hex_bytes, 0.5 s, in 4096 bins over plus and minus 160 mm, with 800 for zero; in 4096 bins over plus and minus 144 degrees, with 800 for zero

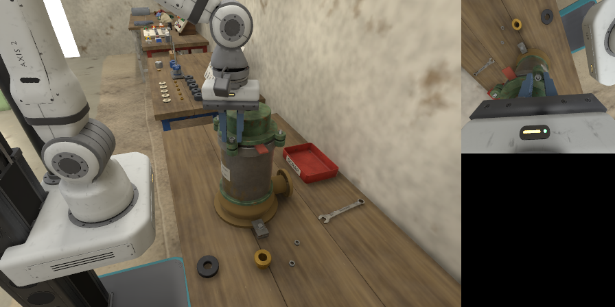R -2 287 474, 0 100 0, -100 0 8, 22. Base. Camera 582, -1 58 82, 100 2 0

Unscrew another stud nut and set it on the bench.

7FF8027FE800800971FFF800800800
